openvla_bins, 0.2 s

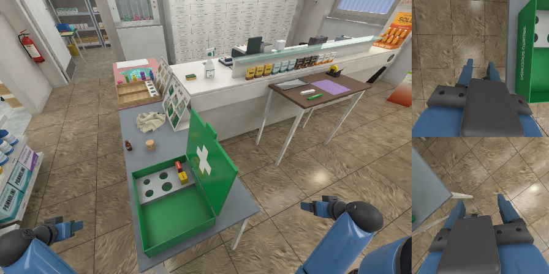R 432 278 657, 5 29 95, 100 6 -7, 76. L -486 330 605, -12 30 94, 97 -17 18, 34. Base. Camera 1626, 0 -73 -68

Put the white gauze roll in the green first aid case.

117 125 133 128 118 119 207 128 128 128 128 128 128 93 128 129 128
